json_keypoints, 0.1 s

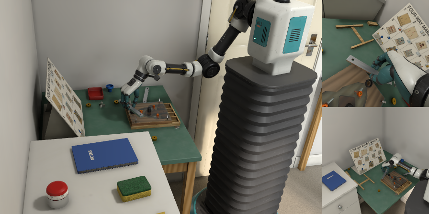R 522 -319 93, 0 -1 -100, 99 16 0, 17, tips 15 29 125, 24 60 126, 7 61 125, -10 41 61, -22 40 55. Base. Camera 1178 1113 978, -44 -76 -49, -88 47 6
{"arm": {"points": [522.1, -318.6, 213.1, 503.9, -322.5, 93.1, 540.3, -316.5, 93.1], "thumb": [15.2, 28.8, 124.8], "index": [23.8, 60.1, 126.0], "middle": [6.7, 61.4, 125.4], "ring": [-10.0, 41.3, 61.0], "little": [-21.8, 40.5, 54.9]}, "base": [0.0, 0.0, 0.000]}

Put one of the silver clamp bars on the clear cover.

{"arm": {"points": [502.0, -299.4, 212.8, 492.2, -304.5, 92.8, 512.4, -294.8, 92.8], "thumb": [16.4, 33.9, 123.7], "index": [23.3, 57.0, 125.1], "middle": [6.5, 60.0, 124.8], "ring": [-10.1, 41.4, 61.0], "little": [-21.5, 40.5, 54.7]}, "base": [-0.1, 0.1, -0.001]}
